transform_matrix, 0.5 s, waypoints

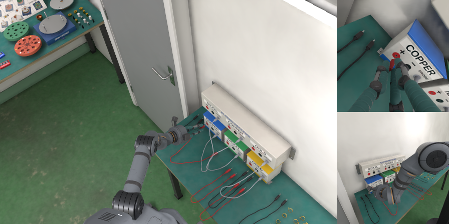R 493 -532 864, 1 -88 -47, 0 -47 88, 14. Base. Camera -430 100 2564, 53 -27 -80, -60 -79 -14
matrix: 1.000 0.001 0.007 0.493 0.006 -0.473 -0.881 -0.532 0.002 0.881 -0.473 0.864; gripper: 0.014
base: 0.000 0.000 0.000

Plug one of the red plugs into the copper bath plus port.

matrix: 1.000 0.000 0.009 0.493 0.008 -0.474 -0.880 -0.538 0.004 0.880 -0.474 0.863; gripper: 0.000
